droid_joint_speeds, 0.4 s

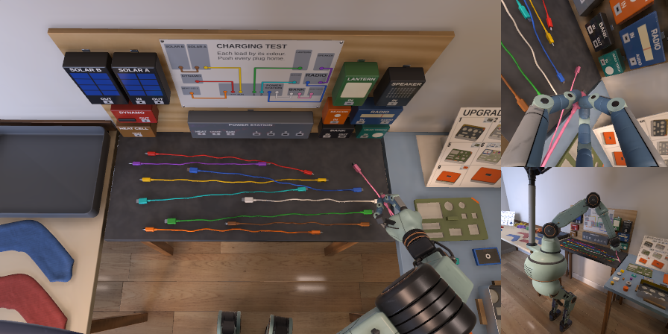R joints 51 42 105 -84 -55 95, 481 -335 899, 80 21 -56, 49 -77 40, 4, tips 0 -14 146, -1 -1 138, -12 7 146. Torso joints 263. Base. Camera 172 38 1877, 35 3 -94, 9 -100 1

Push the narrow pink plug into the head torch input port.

[-0.45, 0.22, -0.33, 0.61, 0.40, 0.04, 1.00, 0.000, 0.000, 0.000, -0.005, 0.002, -0.002, -0.003, -0.001, 0.000, 0.000, 0.000, 0.000, 0.000]
